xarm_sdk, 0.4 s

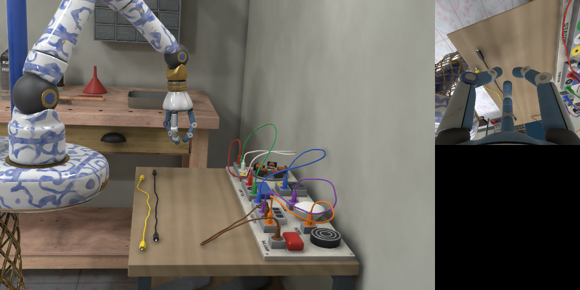R 373 303 127, 8 -3 -100, 83 -55 8, 22, tips 0 -19 147, 16 9 146, -16 9 146. Base. Camera 665 -1264 562, -10 96 -27, 99 13 6
arm.set_servo_cartesian([373.3, 303.4, 126.5, 175.4, -1.0, 56.9])
arm.set_gripper_position(129)
arm.move_thumb(0.0, -19.0, 146.8)
arm.move_index(15.9, 9.5, 146.4)
arm.move_middle(-16.2, 9.5, 146.5)
base.move(0.0, 0.0, 0.0)

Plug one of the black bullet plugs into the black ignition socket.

arm.set_servo_cartesian([341.4, 299.8, 100.9, 180.5, -2.7, 39.9])
arm.set_gripper_position(131)
arm.move_thumb(0.0, -19.1, 146.8)
arm.move_index(16.1, 9.8, 146.5)
arm.move_middle(-16.5, 9.5, 146.6)
base.move(0.0, -0.1, 0.0)
